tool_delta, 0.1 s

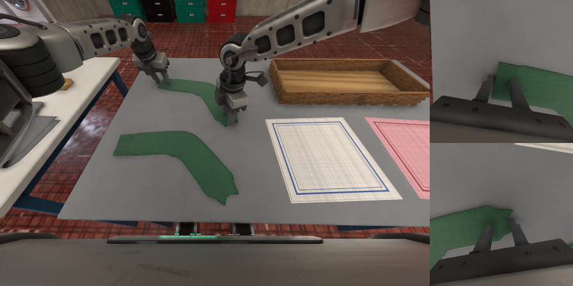R 45 359 350, -1 100 2, 38 2 -92, 36. L -222 357 560, 7 96 28, 98 -2 -18, 36. Base. Head 0 56. Camera 1173, 0 83 56, 100 0 0

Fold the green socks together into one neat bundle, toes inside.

R500496503499500500492 L499505504501500500492 B500500500 E500499
